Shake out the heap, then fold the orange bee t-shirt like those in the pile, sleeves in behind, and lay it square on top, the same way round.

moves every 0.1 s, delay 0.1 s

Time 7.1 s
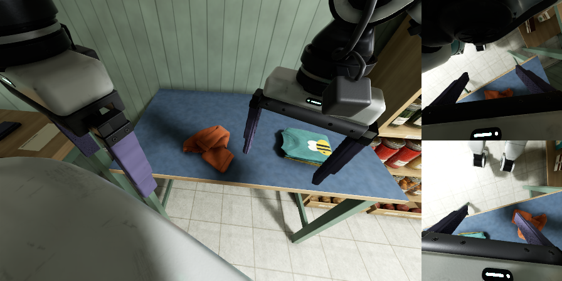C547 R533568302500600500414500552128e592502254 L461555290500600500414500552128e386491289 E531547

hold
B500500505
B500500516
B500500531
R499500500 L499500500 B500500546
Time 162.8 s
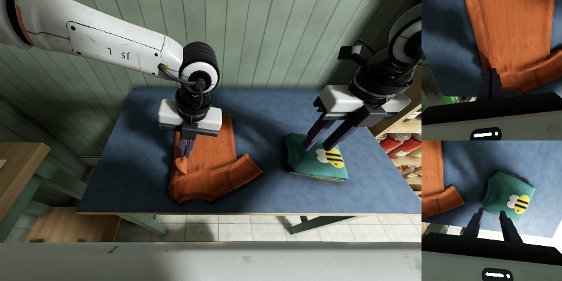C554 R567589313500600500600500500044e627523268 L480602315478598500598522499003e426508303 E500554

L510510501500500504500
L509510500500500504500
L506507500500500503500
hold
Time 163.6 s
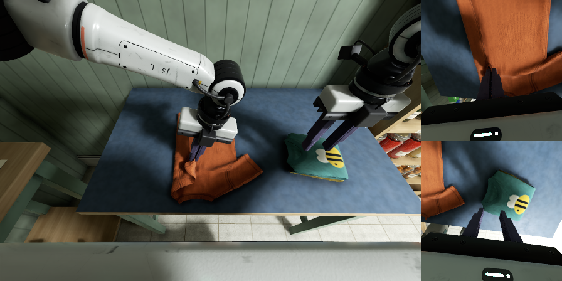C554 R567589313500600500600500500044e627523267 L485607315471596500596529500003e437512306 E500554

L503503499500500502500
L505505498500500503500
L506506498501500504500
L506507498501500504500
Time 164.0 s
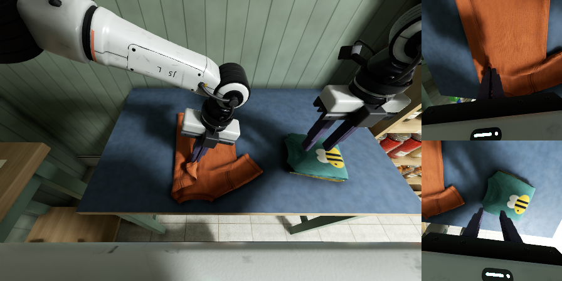C554 R567589313500600500600500500044e627523267 L487608315469595500595531500003e440513306 E500554

L505507499500500503500
L504507499500500502500
L503507499
L502507499500500501500
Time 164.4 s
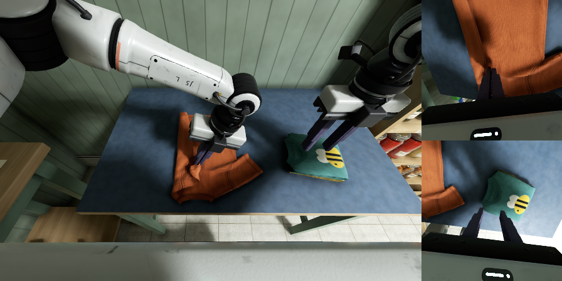C554 R567589313500600500600500500044e627523267 L489611314464593500593536500003e446515306 E500554

L501507499
L501506500
L501504500
hold
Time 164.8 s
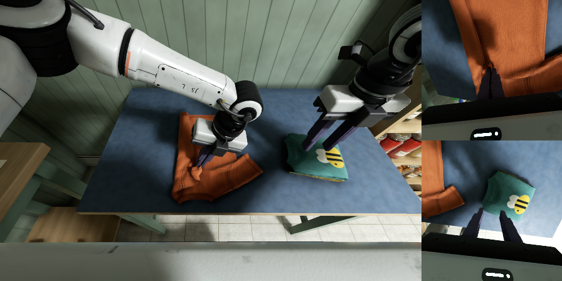C554 R567589313500600500600500500044e627523267 L489614314463593500593537500003e448517306 E500554

L500500500500500501500
hold
hold
hold
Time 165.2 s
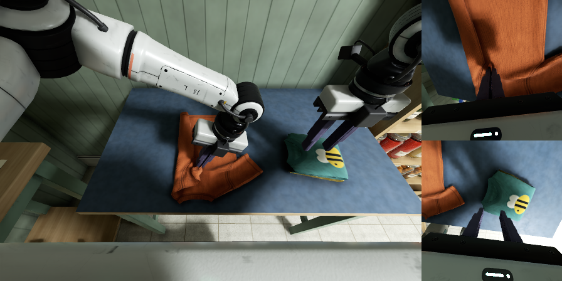C554 R567589313500600500600500500044e627523267 L490614314462593500593538500003e448517306 E500554

hold
L500500500500500499510
L499500500500500498517
L499499500500500498500
L499499499500500498500
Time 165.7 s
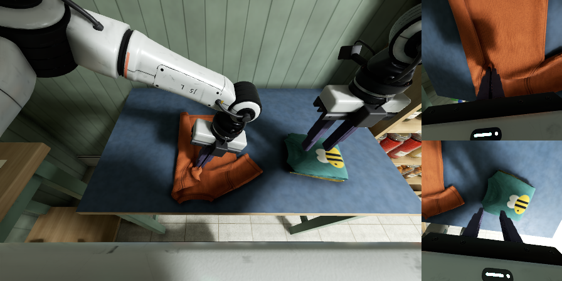C554 R567589313500600500600500500044e627523267 L489614314464593500593536500004e447517306 E500554

L500499499500500497500
L501500499500500496500
L503500499500500495500
L504500498500500495500
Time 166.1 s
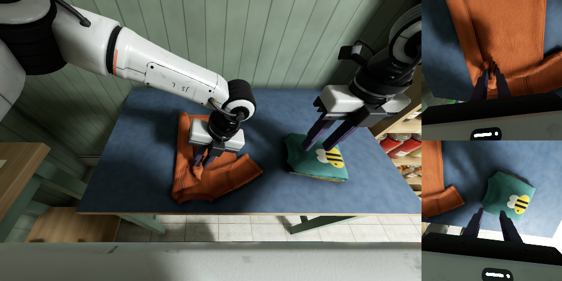C554 R567589313500600500600500500044e627523267 L490614314469595500595531500020e444516307 E500554

L506500497500500495500
L508501497500500494500
L510501497500500494500
L512501496499500494500
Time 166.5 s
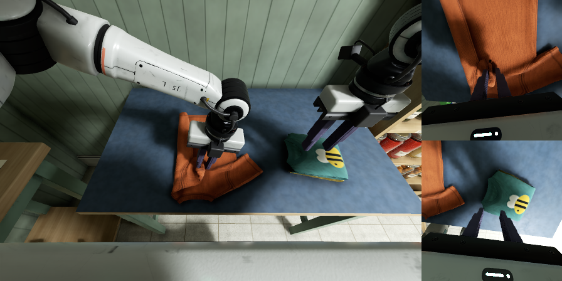C554 R567589313500600500600500500044e627523267 L493614313478597501597522500020e440516307 E500554

L513501496499500495500
L513500496500500495500
L513500496500500494500
L512501496500500495500
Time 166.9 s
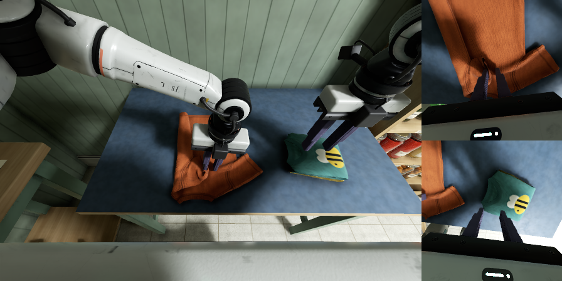C554 R567589313500600500600500500044e627523267 L498614311486599500599514500020e440517307 E500554

L510501497500500495500
L509500498500500495500
L506500499500500496500e498497499
L504499499500500497500e499496499
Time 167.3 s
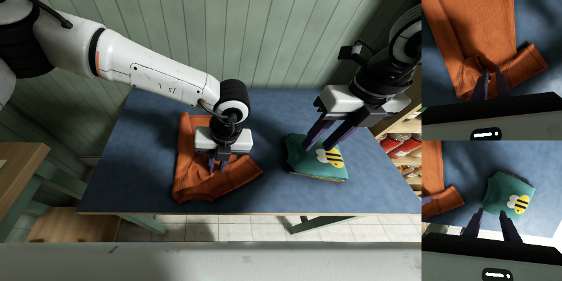C554 R567589313500600500600500500044e627523267 L503615310493600500600507500020e438518307 E500554

L502496499500500498500e496499500
L501492500500500498500e494498500
L500487501500500498500e493492498
L500481502500500498500e492489497
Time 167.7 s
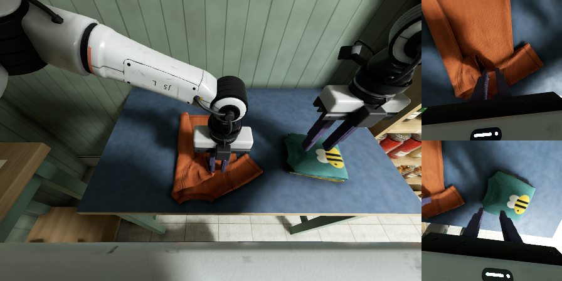C554 R567589313500600500600500500044e627523267 L503612309496600500600504500020e437517307 E500554

L500478502500500498500
L500479501
L500482502500500499500
L500485502
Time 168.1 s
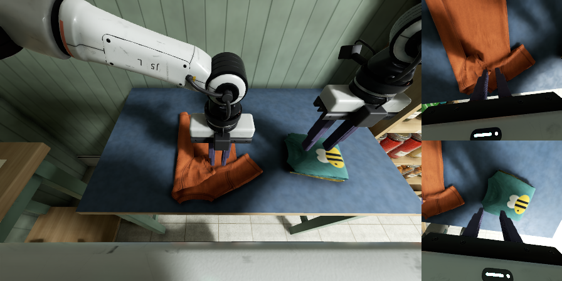C554 R567588313500600500600500500044e627523267 L503603310499600500600501500020e433512306 E500554

L497488503500500498500
L494491504500500498500
L489493504500500498500
L485494506500500498500
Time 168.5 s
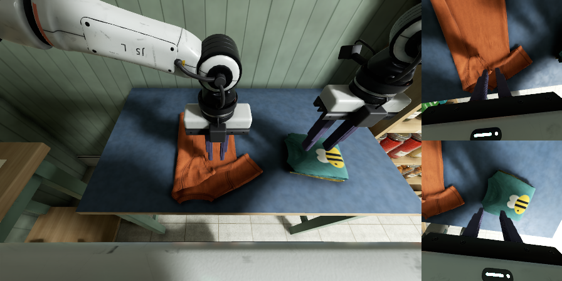C554 R567588313500600500600500500044e627523267 L502598312502600500600498500020e430510304 E500554

L480494507499500498500
L476494508499500498503
L473494509500500498500
L470494509500500498504
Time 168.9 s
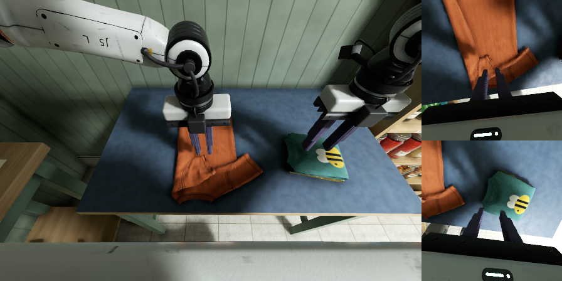C554 R567589313500600500600500500044e627523267 L492595315505600500600495500020e419509302 E500554

L468494510500500498500
L466495511500500498500
L464495511500500498500
L463495511500500498500
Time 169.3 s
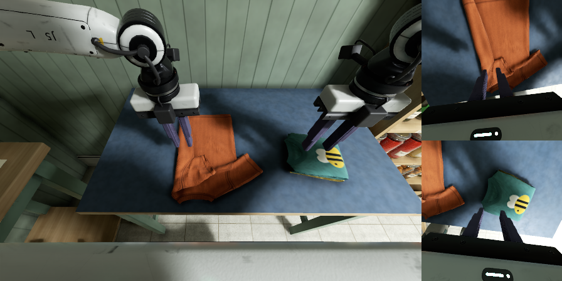C554 R567589313500600500600500500044e627523267 L478593319509600500600491500024e404511297 E500554

L463496511500500498500
L464496510500500498504e472504480
L464496510500500498500e475504480
L465496511500500498500e478505481
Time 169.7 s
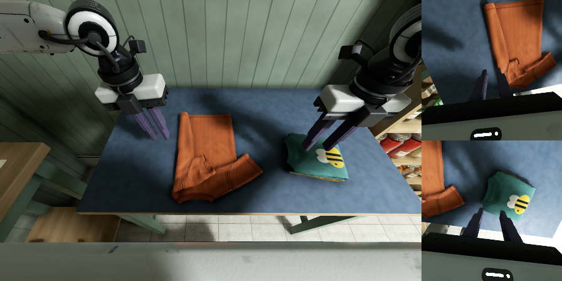C554 R567589313500600500600500500044e627523267 L461591324513599500599487499024e390513288 E500554

L467498510e482504483
L469498509500500499500
L472497508500500499500
L476497507500500499500
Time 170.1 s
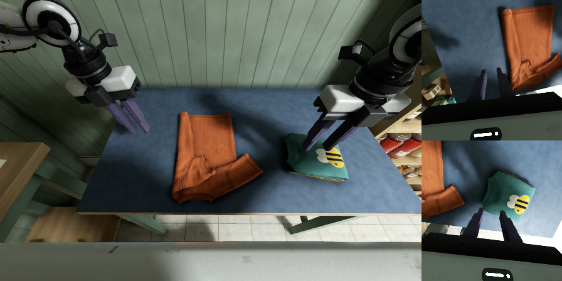C554 R567589313500600500600500500044e627523267 L447589328516599500599484499028e381515280 E500554

L480498506
L483499505500500500503
L488499504
L493500502500500499500
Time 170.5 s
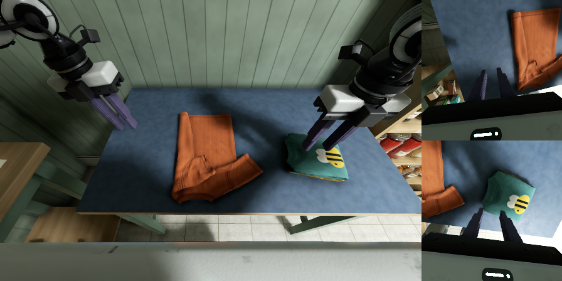C554 R567589313500600500600500500044e627523267 L438589331517599500599483499028e377517275 E500554

L497500501
L499500500
hold
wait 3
R498500500
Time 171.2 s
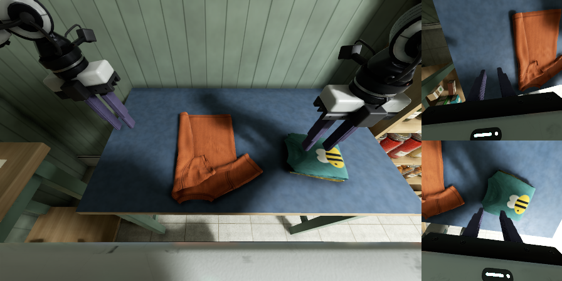C554 R567589313500600500600500500044e627523267 L437588331518598500598482499031e376518274 E500554

R495501500500499500500
R491503501499498500500
R488504501499497500503
R484505501500497501500
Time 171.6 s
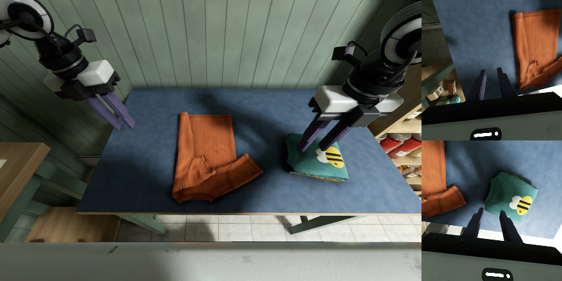C554 R564589313500600499600500502044e626522270 L437588331518598500598482499031e376518274 E500554

R481506502501496501500
R479507502500495500500
R478508502500495500500
R477508503500496500500
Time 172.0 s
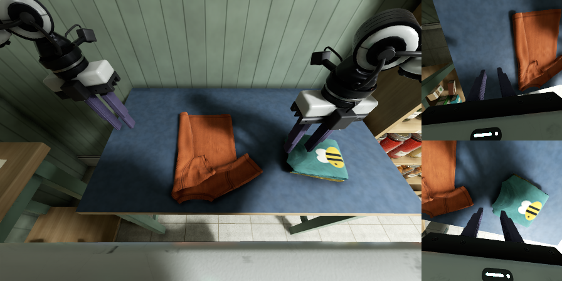C554 R556592314500600500600500508047e622522276 L437588331518598500598482499031e376518274 E500554

R476508502500495500500
R476509502500495500500
R477510502500495500500e484499517
R478510502500495501500
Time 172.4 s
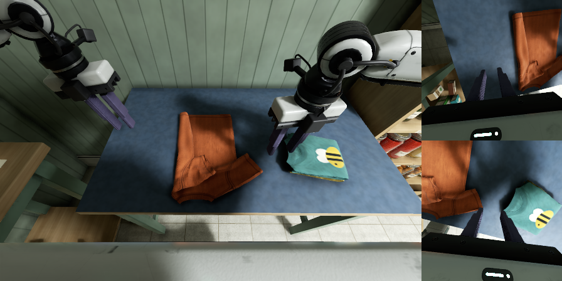C554 R545596315500600499599500516047e615523284 L437588331518598500598482499031e376518274 E500554

R479509502500496501500
R482510501500497500500
R485510502500497500500
R489509501500497500500
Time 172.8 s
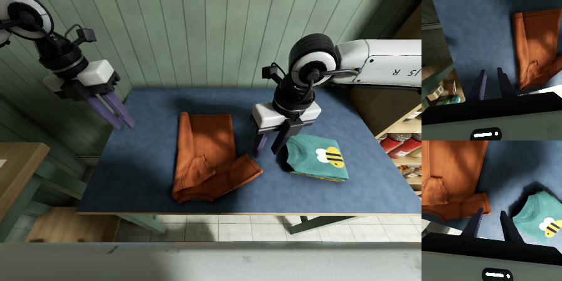C554 R537600316500600499598500522047e608523291 L437588331518598500598482499031e376518274 E500554

R493509500
R496510500501499501500
R497510500
R498511500500499500500
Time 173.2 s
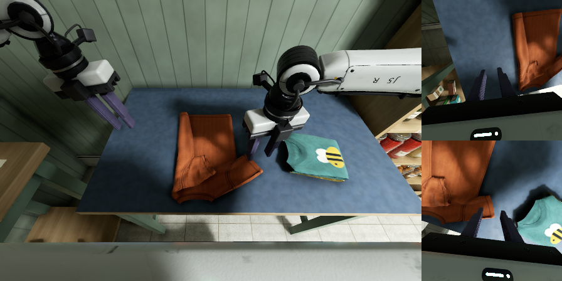C554 R534605316500600500597501524047e605525294 L437588331518598500598482499031e376518274 E500554

R499512500
R499512501
R499513500
R499513500
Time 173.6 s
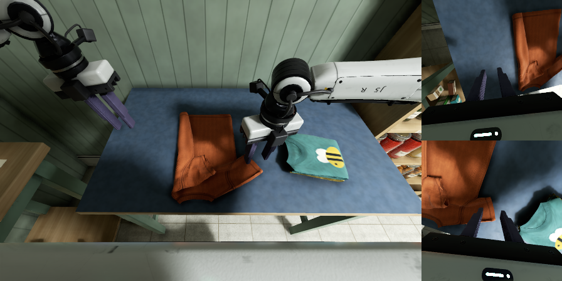C554 R533610316500600499597500525047e604528295 L437588331518598500598482499031e376518274 E500554

R499511500500499500500
R499509500
R499508500
R499506500
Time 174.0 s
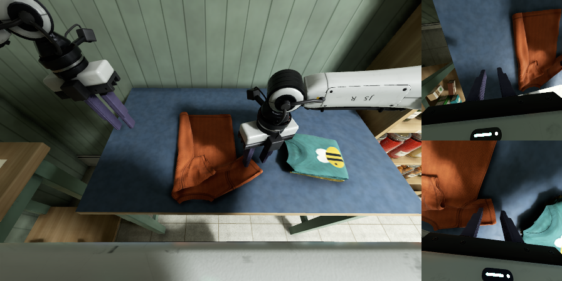C554 R533615316500600499597500526047e603531295 L437588331518598500598482499031e376518274 E500554

R500504500
R500502500
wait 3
R500501500
hold
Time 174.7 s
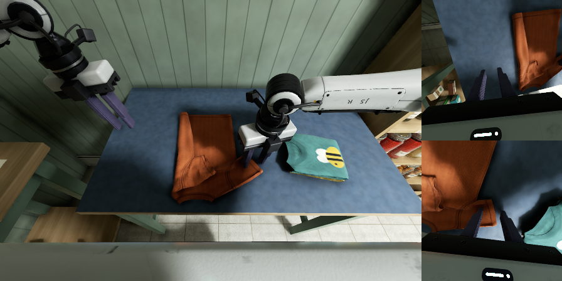C554 R532616316500600499597500526047e603532296 L437588331518598500598482499031e376518274 E500554

R500501500
R500501500
R500502500
R500501500500500500495
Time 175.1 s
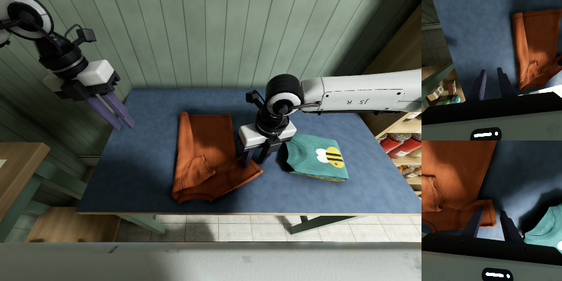C554 R532617316500600499597500526047e603532296 L437588331518598500598482499031e376518274 E500554

R499501500
R497500500500500500489
R497500499
R498500499500500500490
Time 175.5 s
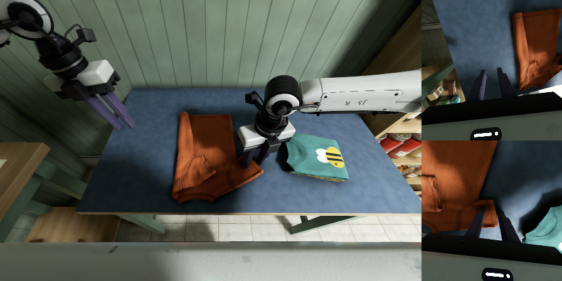C554 R532617316500600499597500526036e602532296 L437588331518598500598482499031e376518274 E500554

R498501499500500500490
R497502500500500500497
R497502500
R498501499500500500493
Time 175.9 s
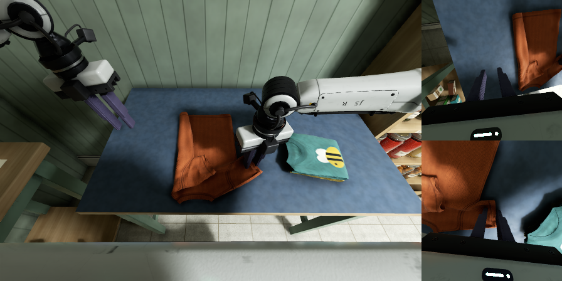C554 R531618316500600499597500526023e601532297 L437588331518598500598482499031e376518274 E500554

R498501499
R498502499500500500494
R498502499
R498502499500500500497
